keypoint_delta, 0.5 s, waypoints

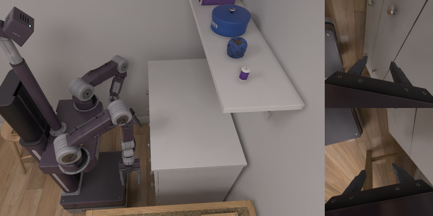R -179 1266 516, 2 90 -44, 100 0 6, 80. L -188 1325 934, 54 75 -39, 83 -56 6, 70. Camera 1842, 0 76 65, 100 0 0

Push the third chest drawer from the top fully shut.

done
